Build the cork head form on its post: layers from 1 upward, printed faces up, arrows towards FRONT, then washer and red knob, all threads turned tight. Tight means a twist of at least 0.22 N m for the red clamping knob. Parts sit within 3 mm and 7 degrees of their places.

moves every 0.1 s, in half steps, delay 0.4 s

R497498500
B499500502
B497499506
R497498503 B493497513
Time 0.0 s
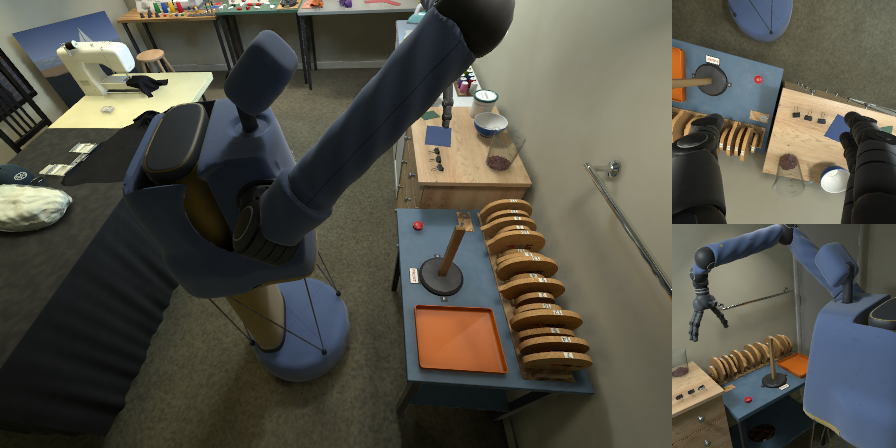C550 R581645502500600500488500599152t500408677i515590678m485590678e552544394

B490495520
B487493527
B483492533
B480490539
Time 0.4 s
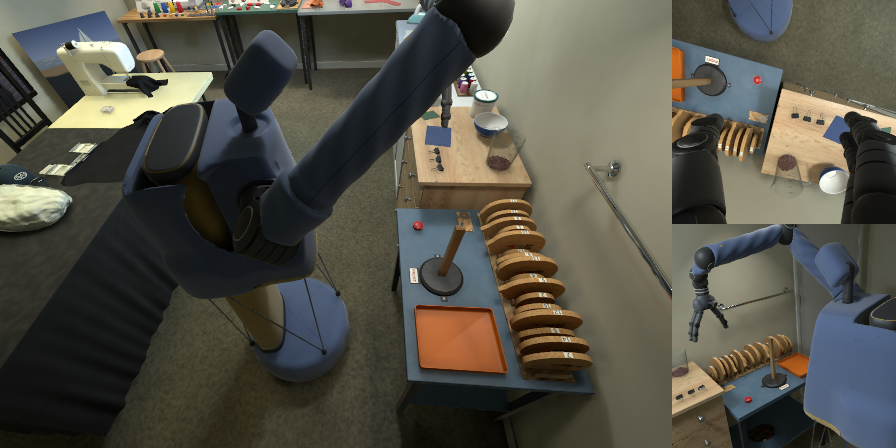C550 R579645504499600500486500599152t500408677i515590678m485590678e551544395

B477489545
B474487552
B472485557
B469484562
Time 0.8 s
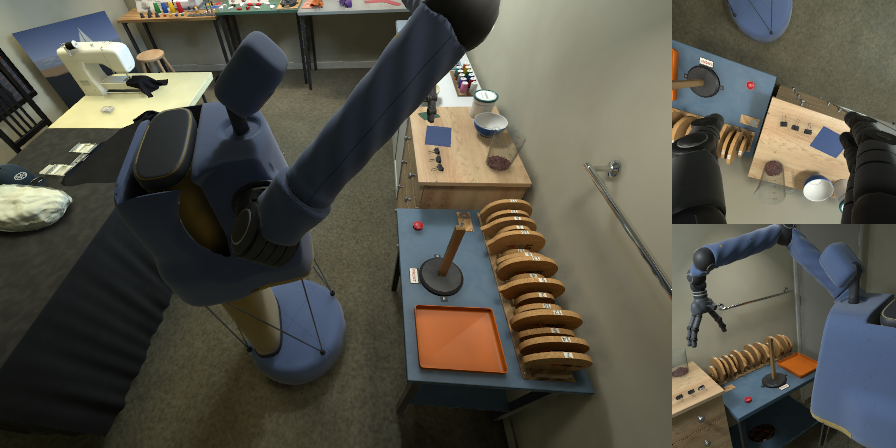C550 R564645513499600500477500597152t500408677i515590678m485590678e547544402

B467483566
B465482571
B463480575
B461479578
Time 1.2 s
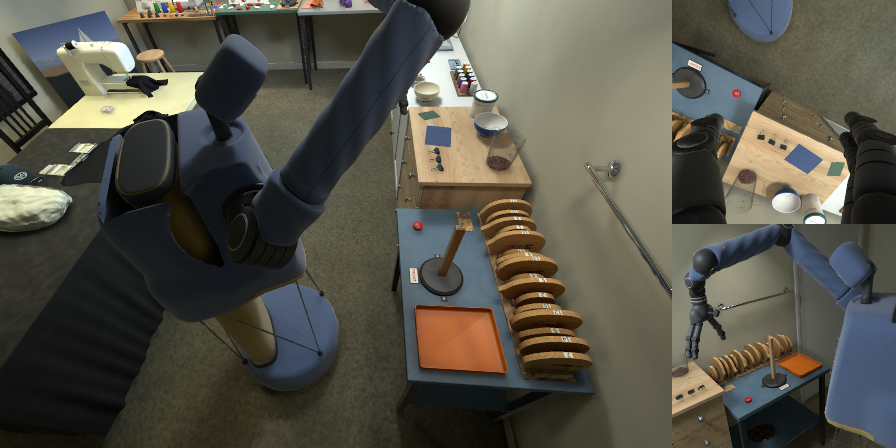C550 R537645526500600500462500592152t500408677i515590678m485590678e538544414

B460478582
B459478584
B458477586
B457477587
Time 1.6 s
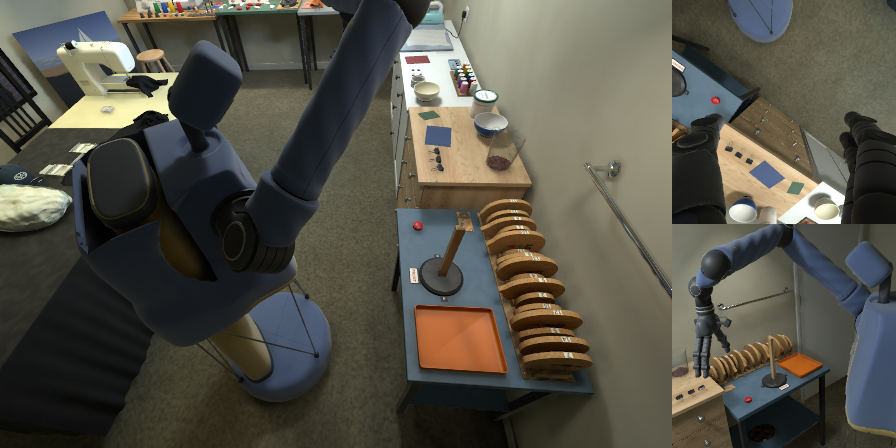C550 R498645536500600499443500582152t500408677i515590678m485590678e523544427

R497498497 B456476588
B456476588
B457476588
B457477587
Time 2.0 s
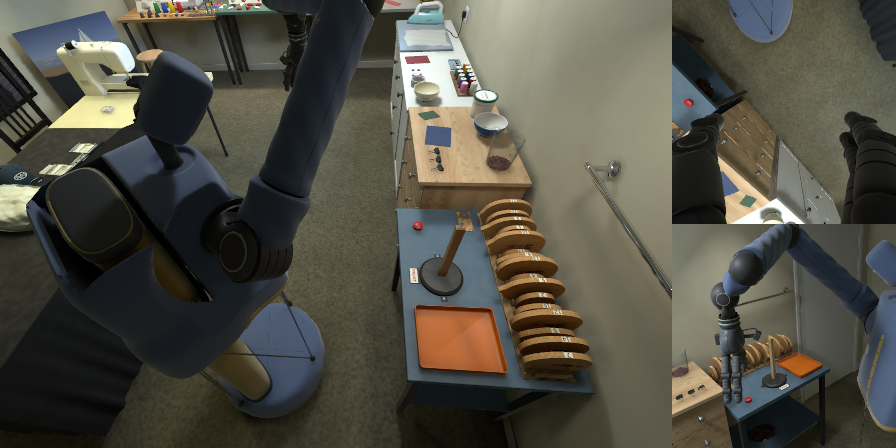C550 R452645538500600499424500565152t500408677i515590678m485590678e503544438

B457477587
B458477585
B460478582
B461479579
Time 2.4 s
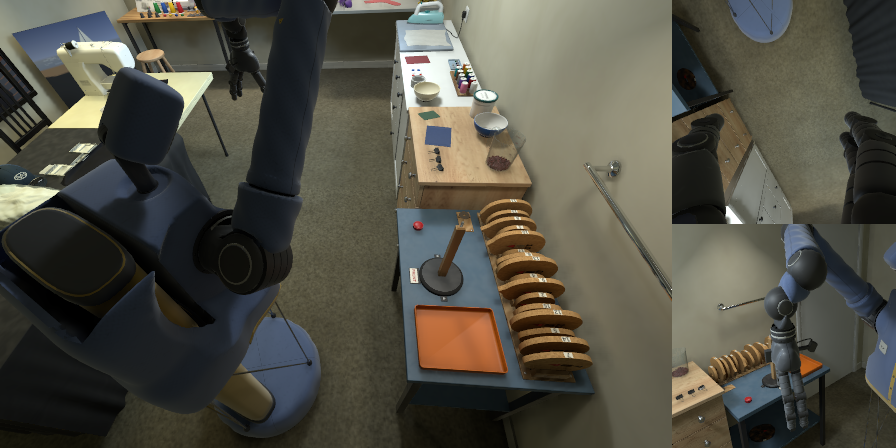C550 R406645526500600499410500544152t500408677i515590678m485590678e481544443

B462479577
B464480573
B466482568
B468484564
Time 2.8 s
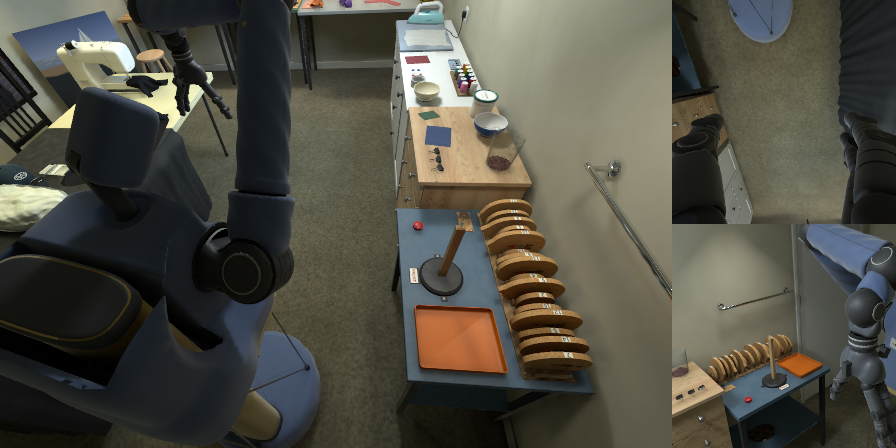C550 R367645506500600499402500521152t500408677i515590678m485590678e459544443

B470485560
B473486554
B476488548
B479490542
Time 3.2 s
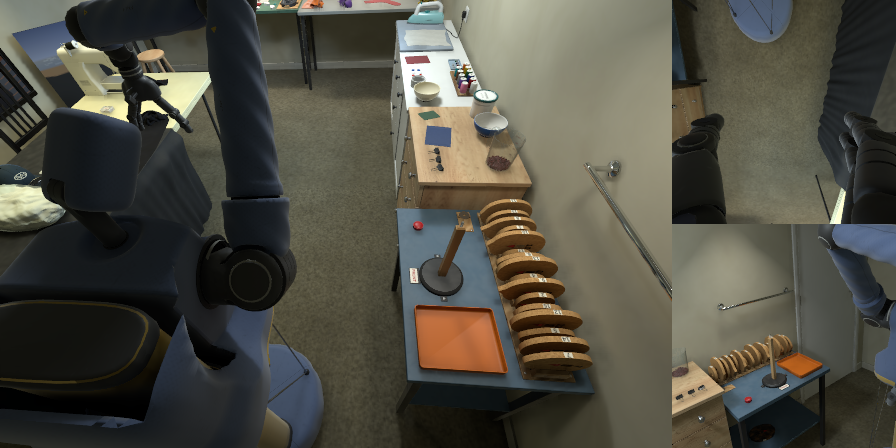C550 R338645482500600500400500501152t500408677i515590678m485590678e442544438

B482491536
B485492529
B489494523
B492496516
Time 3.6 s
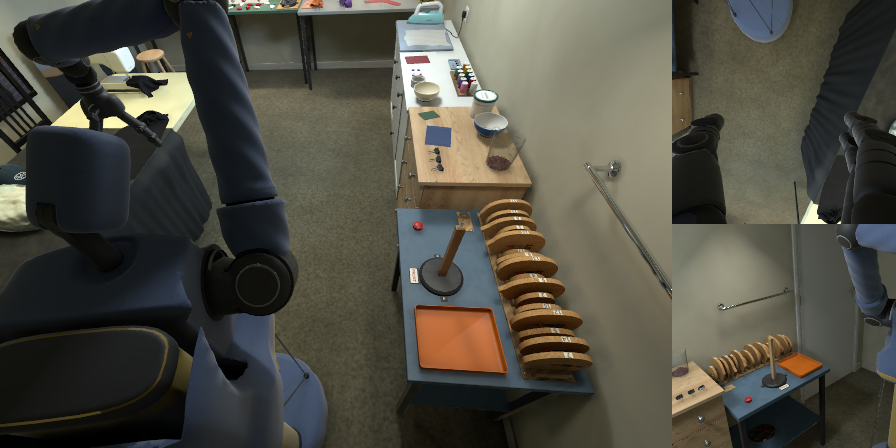C550 R321645461500600500401500486152t500408677i515590678m485590678e429544433

B495498509
hold
hold
hold
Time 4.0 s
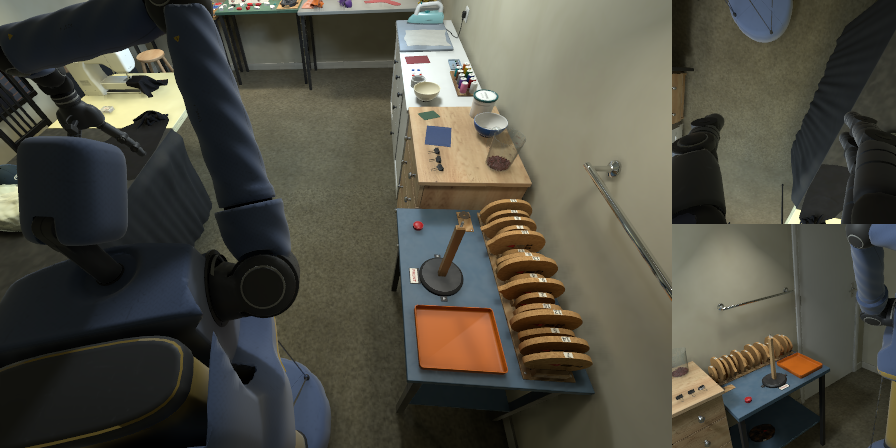C550 R314645450500600500402500480152t500408677i515590678m485590678e424544430

Rt500499499i500501499m500501499
Rt500493496i500507496m500507496
Rt500483489i500517490m500517490
Rt500476483i500524485m500524485
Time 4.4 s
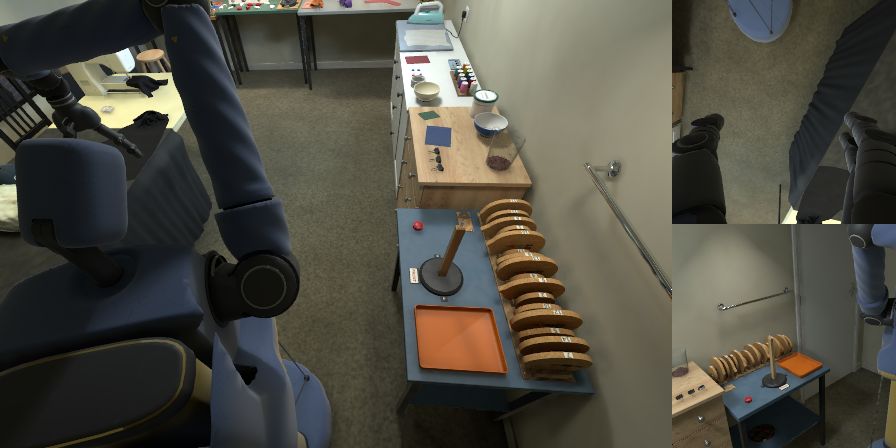C550 R314645449500600500402500479152t500408677i515590678m485590678e424544430

Rt500479483i500522485m500522485
Rt500487489
hold
Ri500503498m500503498
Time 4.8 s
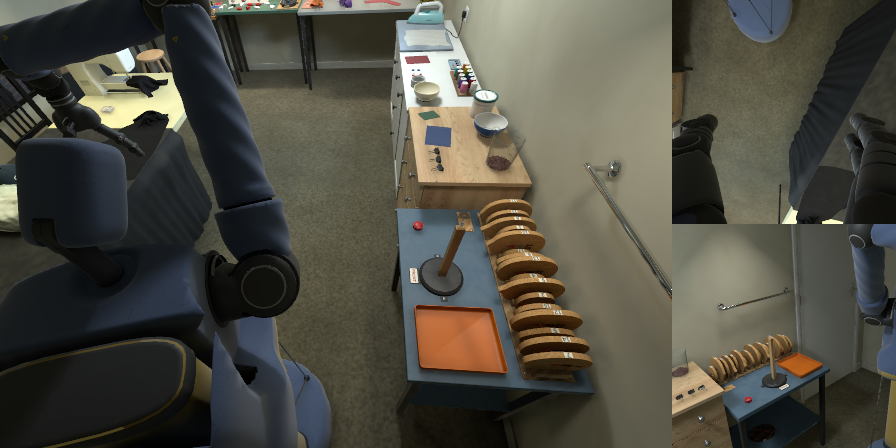C550 R314645449500600500402500479152t500394668i515604670m485604670e424544430

hold
R499494492497498503500t500508507i500492505m500492505
R503480476489492509500t500513512i500487509m500487509
R511460457477486517500t500513511
R523436438465478528500t500514510i500491506m500491506
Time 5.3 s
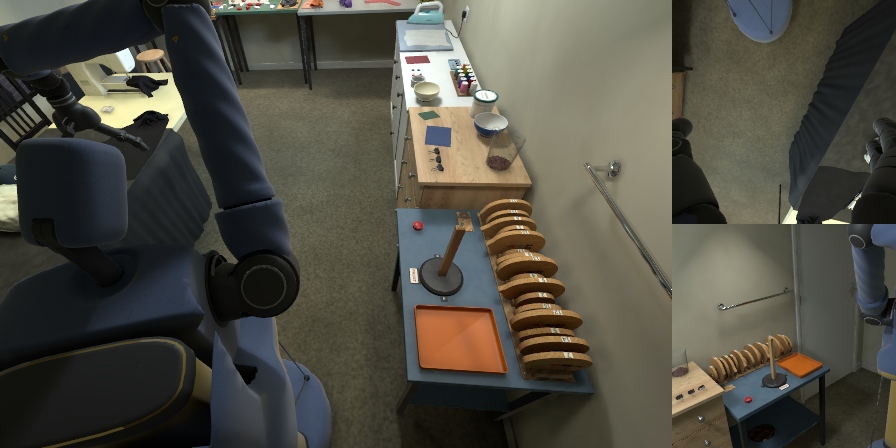C550 R314645449500600500402500479152t500381656i515618660m485618660e424544430

R533418426458470535500t500516510i500487508m500487508
R541406419456466541500t500514508i500486508m500486508e644564573
R547400416457462542500t500512506i500488508m500488508
R551400414460460545500t500509502i500489504m500489504
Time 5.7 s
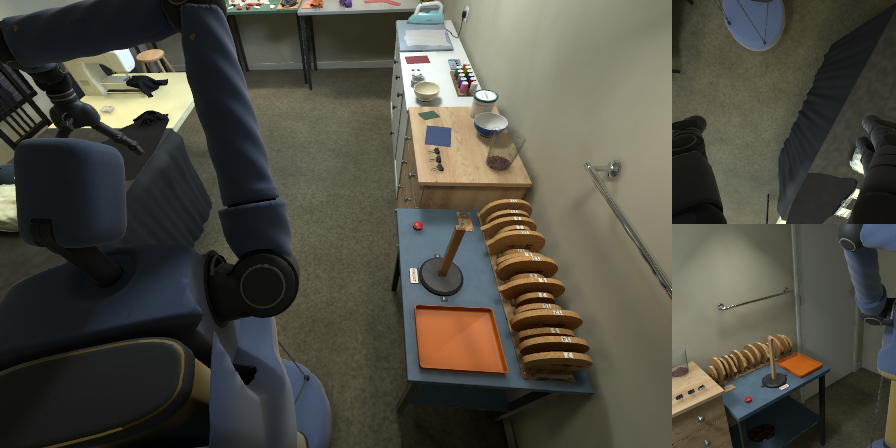C550 R315638441489598485406485471152t500394668i515606669m485606669e438547437

R554402414465458543500i500490502m500490502
R560404420467458543500i500489501m500489501
R566406422470458543500i500495500m500495500
R573408426475456544500t500502500i500495500m500495500e575610545
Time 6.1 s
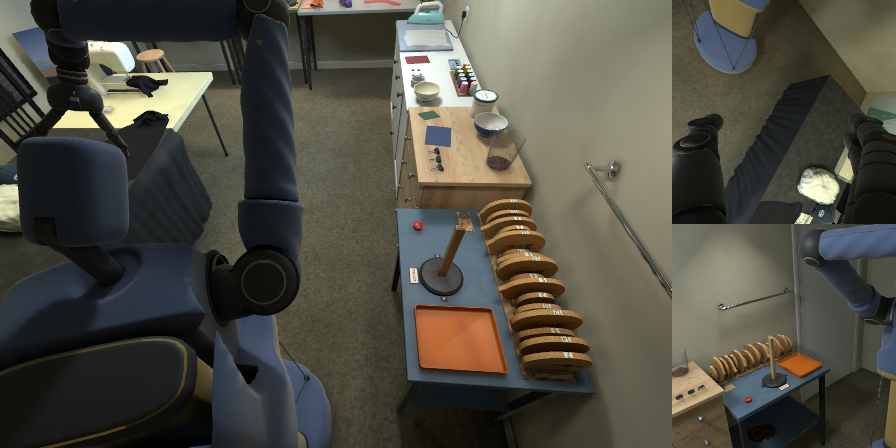C550 R325618424470583454425449457152t500410677i515592677m485592677e466561451

R579408428477456544500t500503500i500497500m500497500e565608538
R585410431482458545500t500504500e555608535
R589414435485458545500t500504500e545610534
R595418440486458546500t500503501i500496501m500496501e532608528
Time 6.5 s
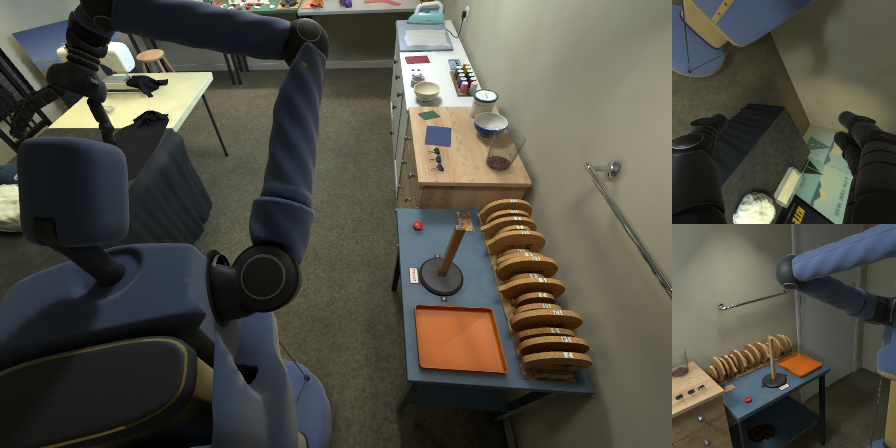C550 R339598408465562430459423451145t500414677i515582678m485582678e483581460

R598422443489460546500t500501500i500499500m500499500
R604424445493462547500t500504501i500496501m500496501
R608428446495462549500t500501499i500502499m500502499
R613432450497462548500
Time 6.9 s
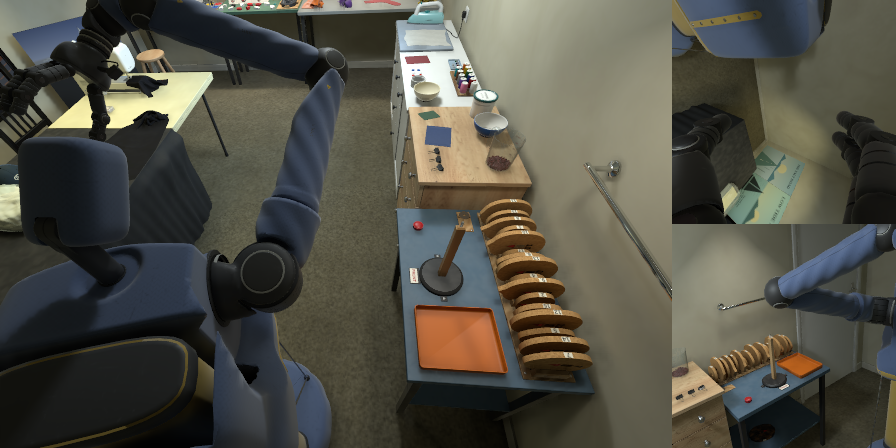C550 R359580394471545415501412453138t500418677i515579678m485579678e493600466

R616438453499462550500
R617442454502464552500i500501500m500501500
R622448455504466554500
R625452455505470552500
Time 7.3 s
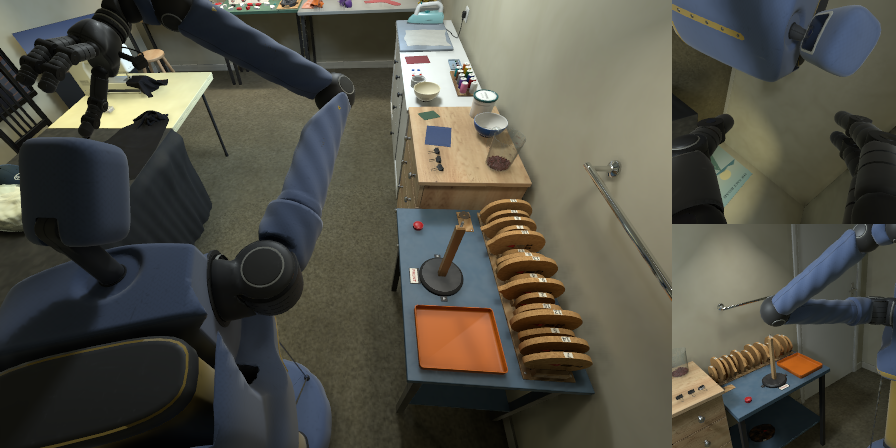C550 R382565384480534408542418460135t500420677i515578678m485578678e495617470

R629458456505470552500e464572514
R630464457506472553500e458566514
R632470459508472555500e447558515
R632476462508474555500e439552515
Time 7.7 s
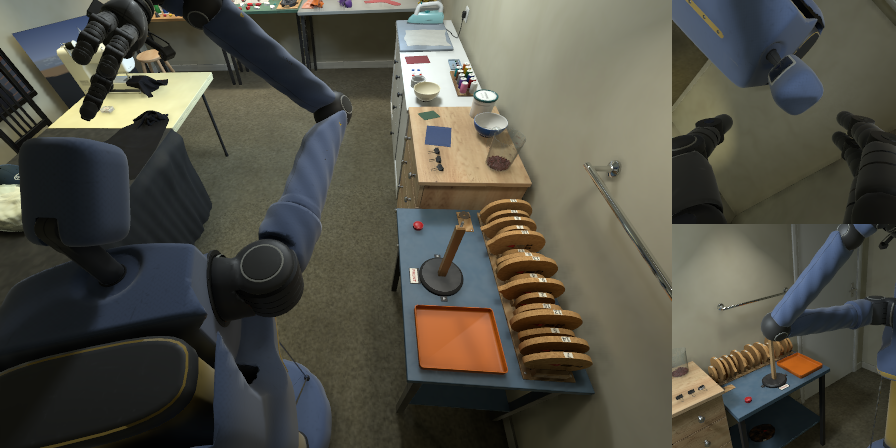C550 R408554376487532406576442470137t500420676i515579678m485579678e492630472

R632482464507474556500e433546513
R637490466505474555500e430540510
R638494470505476555500e428536512
R639500475504476556500
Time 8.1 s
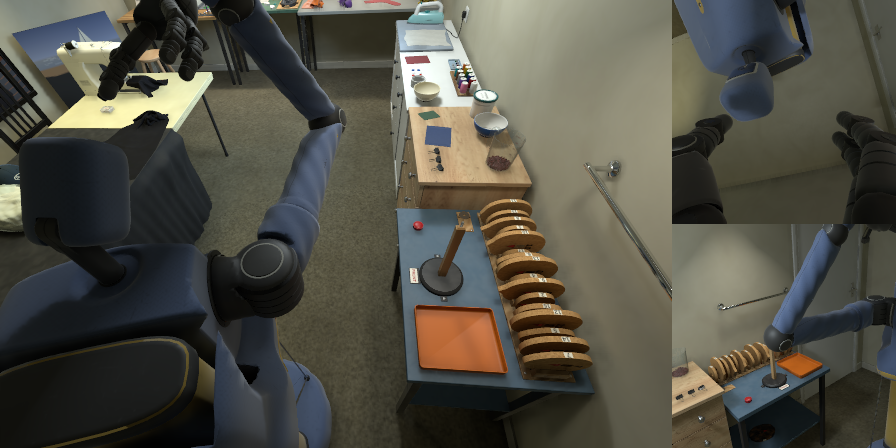C550 R436548368490533406596479483137t500420676i515579678m485579678e486639474

R639508478504476556500
R638512482502476555500
R636520484501474554500
R638526488499474552500
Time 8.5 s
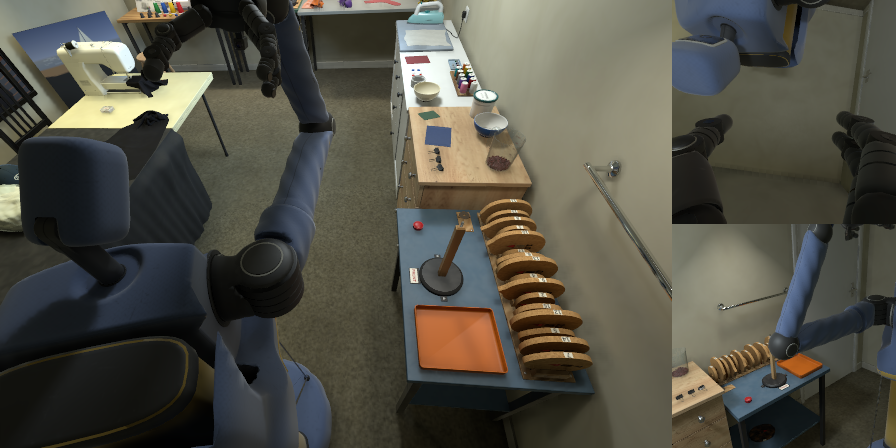C550 R465548363490533406598520497137t500420676i515579678m485579678e477644475

R635532491500474551500
R636540497500472551500
R632544501500472548500
R628548506500470545500
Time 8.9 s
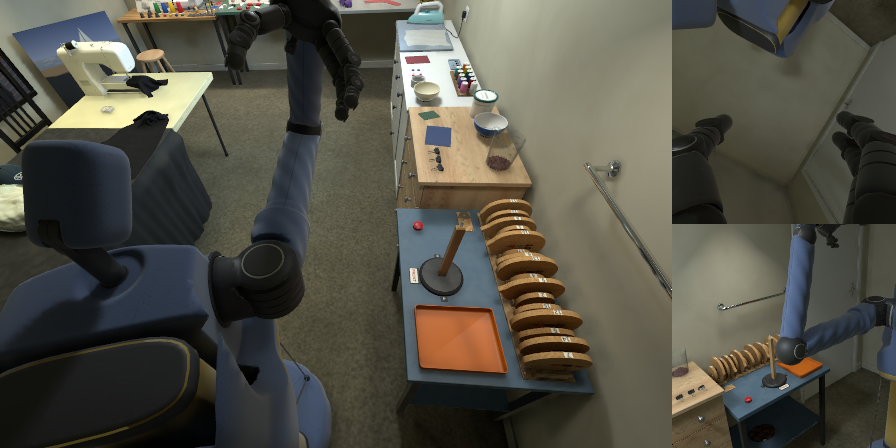C550 R494552361491530405582556510137t500420676i515579678m485579678e466644476

R628552509500470545500e448462499
R625558512500468543500e459462496
R623562515501468541500
R619566519504468538500
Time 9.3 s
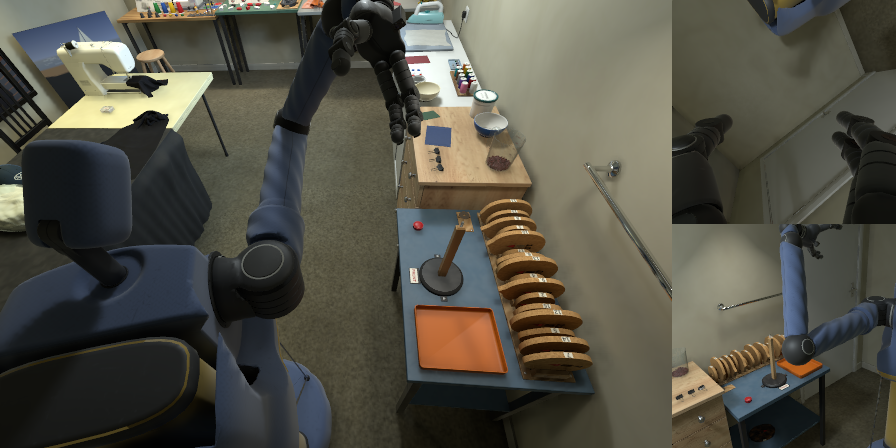C550 R522561362497527404554581521137t500420676i515579678m485579678e456639476

R615570524504468538500
R612572527505466537500
R611576531507466535500
R607580533509466532500
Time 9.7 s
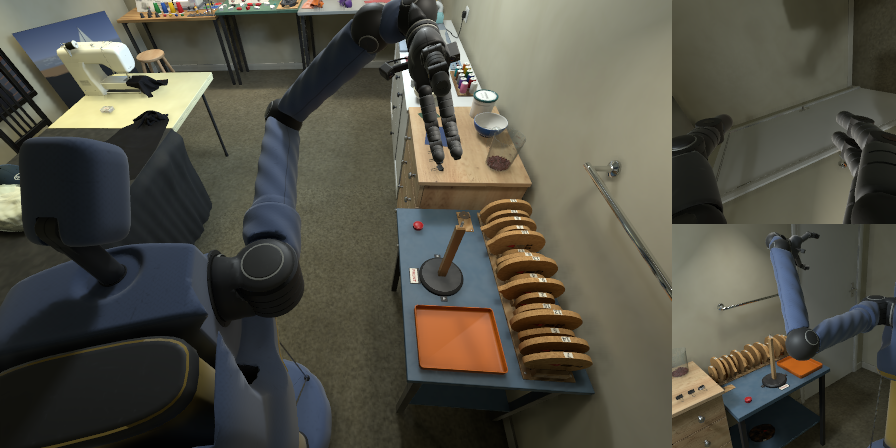C550 R548574365507527404522593528137t500420676i515579678m485579678e452631476

R603582534509466532500
R599584536510464530500
R598586540512464529500
R593588542513466527500
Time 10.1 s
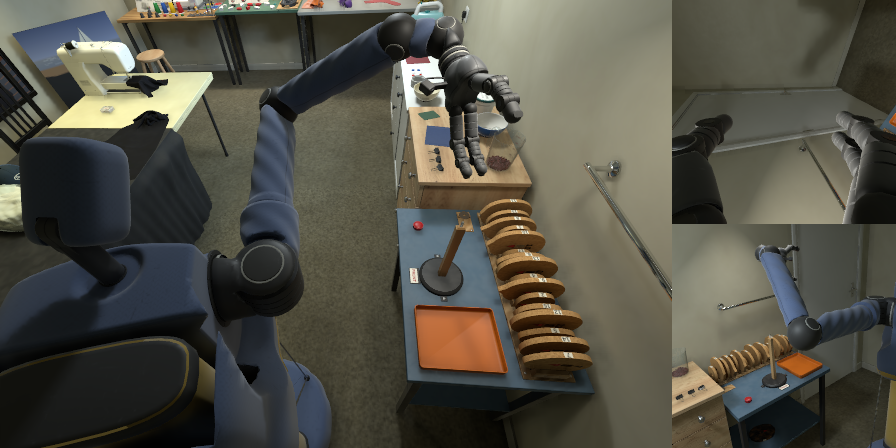C550 R572591372520533408491594532137t500420676i515579678m485579678e452621474

R592592544514466526500
R588594545517466526500
R584594550519466524500
R580596551519466524500
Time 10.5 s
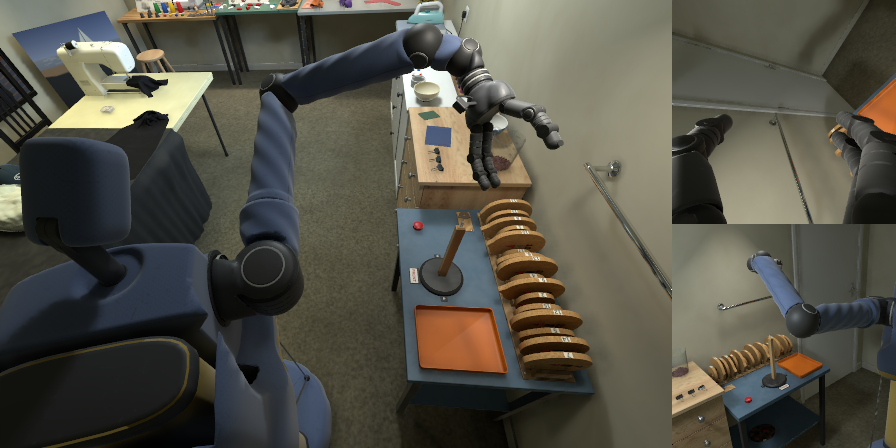C550 R593610381531544416464587533137t500420676i515579678m485579678e456611473

R579598553520466523500
R574598555521466521500
R573600556524466521500
R567600557524466521500
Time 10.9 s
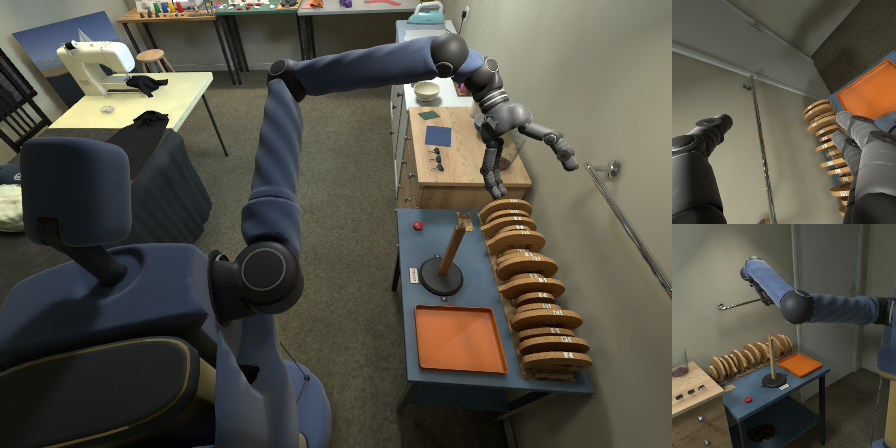C550 R611630392539559429442575531137t500420676i515579678m485579678e465601470

R566602558525466520500
R563604558527468518500
R561606558528470517500
R558608559529470515500
